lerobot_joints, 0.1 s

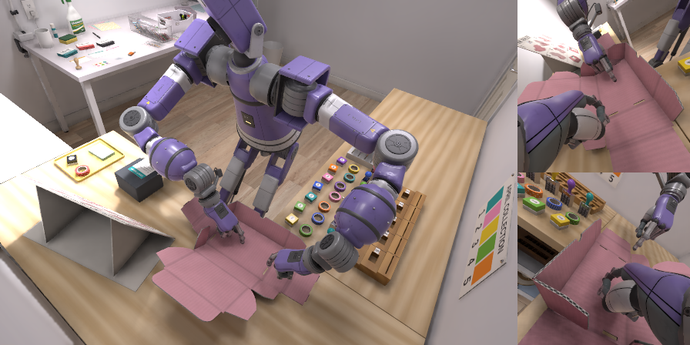R joints 88 11 -93 97 59 -53 3, 365 154 15, -1 -7 -100, 7 99 -7, 0, tips 33 78 94, 29 110 121, 5 40 64, -10 38 59. L joints 114 83 -112 91 125 -58 -87, 396 403 65, -1 9 -100, -21 97 9, 0, tips 33 -78 94, 28 -109 121, 6 -40 64, -10 -38 58. Torso joints 421. Base. Camera 817 503 838, -63 -35 -69, -56 83 9
{"right_j1.pos": 88.1, "right_j2.pos": 10.6, "right_j3.pos": -92.8, "right_j4.pos": 97.0, "right_j5.pos": 59.5, "right_j6.pos": -53.2, "right_j7.pos": 2.7, "right_grip.pos": 0, "right_thumb_x.pos": 33.2, "right_thumb_y.pos": 77.7, "right_thumb_z.pos": 94.1, "right_index_x.pos": 29.3, "right_index_y.pos": 109.9, "right_index_z.pos": 121.0, "right_middle_x.pos": 5.0, "right_middle_y.pos": 40.3, "right_middle_z.pos": 64.1, "right_ring_x.pos": -9.8, "right_ring_y.pos": 37.7, "right_ring_z.pos": 58.7, "left_j1.pos": 114.3, "left_j2.pos": 83.3, "left_j3.pos": -112.4, "left_j4.pos": 91.0, "left_j5.pos": 124.9, "left_j6.pos": -58.4, "left_j7.pos": -87.5, "left_grip.pos": 0, "left_thumb_x.pos": 32.5, "left_thumb_y.pos": -78.1, "left_thumb_z.pos": 94.4, "left_index_x.pos": 28.4, "left_index_y.pos": -109.2, "left_index_z.pos": 121.2, "left_middle_x.pos": 5.6, "left_middle_y.pos": -40.3, "left_middle_z.pos": 64.1, "left_ring_x.pos": -10.1, "left_ring_y.pos": -37.7, "left_ring_z.pos": 58.3, "t1.pos": 421.0, "forward.pos": 0.0, "left.pos": 0.0, "turn_left.pos": 0.0}

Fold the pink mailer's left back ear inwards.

{"right_j1.pos": 88.3, "right_j2.pos": 9.1, "right_j3.pos": -93.8, "right_j4.pos": 95.3, "right_j5.pos": 59.2, "right_j6.pos": -55.0, "right_j7.pos": 3.2, "right_grip.pos": 0, "right_thumb_x.pos": 33.2, "right_thumb_y.pos": 77.7, "right_thumb_z.pos": 94.1, "right_index_x.pos": 28.6, "right_index_y.pos": 109.7, "right_index_z.pos": 121.3, "right_middle_x.pos": 5.0, "right_middle_y.pos": 40.4, "right_middle_z.pos": 64.0, "right_ring_x.pos": -9.8, "right_ring_y.pos": 37.7, "right_ring_z.pos": 58.6, "left_j1.pos": 111.9, "left_j2.pos": 83.2, "left_j3.pos": -110.6, "left_j4.pos": 80.9, "left_j5.pos": 131.7, "left_j6.pos": -59.0, "left_j7.pos": -90.6, "left_grip.pos": 0, "left_thumb_x.pos": 32.9, "left_thumb_y.pos": -78.2, "left_thumb_z.pos": 94.5, "left_index_x.pos": 28.6, "left_index_y.pos": -109.7, "left_index_z.pos": 121.5, "left_middle_x.pos": 5.5, "left_middle_y.pos": -40.0, "left_middle_z.pos": 64.6, "left_ring_x.pos": -10.1, "left_ring_y.pos": -37.7, "left_ring_z.pos": 58.3, "t1.pos": 420.6, "forward.pos": -0.1, "left.pos": 0.0, "turn_left.pos": 0.0}
